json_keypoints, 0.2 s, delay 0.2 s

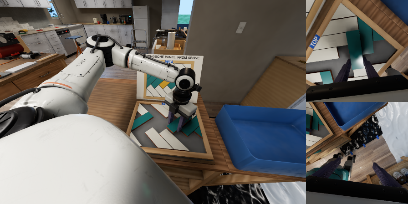R 300 -223 308, 0 0 -100, 0 -100 0, 128. L 423 206 58, 0 0 -100, -9 -100 0, 47. Base. Head 46 42. Camera 128 60 493, 52 53 -67, 72 -70 0
{"right": {"points": [299.9, -222.7, 428.3, 300.0, -148.6, 308.3, 299.9, -296.6, 308.2]}, "left": {"points": [423.5, 206.4, 178.2, 420.1, 172.5, 58.3, 426.2, 239.6, 58.1]}, "base": [0.0, 0.0, 0.000], "head": [0.800, 0.733]}

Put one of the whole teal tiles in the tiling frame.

{"right": {"points": [299.8, -222.7, 428.3, 299.9, -148.7, 308.3, 299.8, -296.7, 308.2]}, "left": {"points": [424.7, 206.1, 165.7, 421.9, 177.2, 45.8, 427.1, 234.5, 45.7]}}
